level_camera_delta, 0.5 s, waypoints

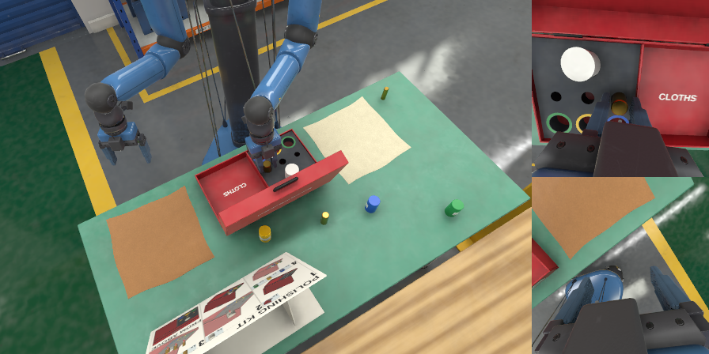R -436 901 568, 1 98 -19, -100 0 -5, 94. L -31 967 576, 7 98 -16, -93 0 -37, 34. Base. Camera 1843, -3 88 48, 100 4 0

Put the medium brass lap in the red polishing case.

R501499500500500500500 L540460510499516500515
